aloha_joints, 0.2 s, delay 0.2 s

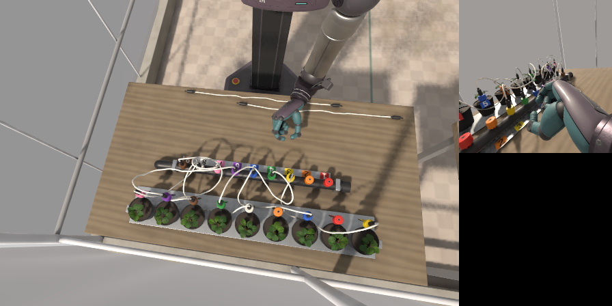R joints -30 77 2 110 53 -83 58, 541 103 91, 85 16 -51, 37 -87 34, 10, tips 17 29 107, 18 65 108, 6 44 74, -10 40 66, -22 39 60. Torso joints 800. Base. Camera 865 16 909, -30 -11 -95, -15 99 -7
[-0.523, 1.342, 0.028, 1.911, 0.931, -1.455, 1.018, 0.10, 0.017, 0.029, 0.107, 0.018, 0.065, 0.108, 0.006, 0.044, 0.074, -0.010, 0.040, 0.066, -0.022, 0.039, 0.060, 0.800, 0.000, 0.000, 0.000]

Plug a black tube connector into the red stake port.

[-0.663, 1.263, 0.088, 1.997, 0.845, -1.360, 0.820, 0.10, 0.018, 0.029, 0.107, 0.018, 0.064, 0.108, 0.006, 0.044, 0.073, -0.010, 0.040, 0.066, -0.021, 0.039, 0.060, 0.800, 0.000, 0.000, 0.000]
